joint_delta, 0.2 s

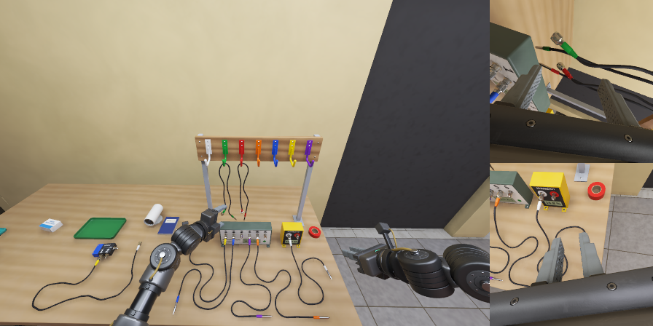R joints 59 75 -84 129 -26 -36 -84, 491 -346 229, 67 23 -71, 33 -94 0, 22. L joints 21 6 -14 87 -25 -32 -73, 686 98 184, 81 -46 -36, 31 -18 93, 75. Torso joints 868. Base. Head 0 31. Camera 139 1 787, 85 0 -52, 0 -100 0

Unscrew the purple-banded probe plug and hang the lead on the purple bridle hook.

R499500500499501501499500 L495542475564457447484500 B500500500 E499501
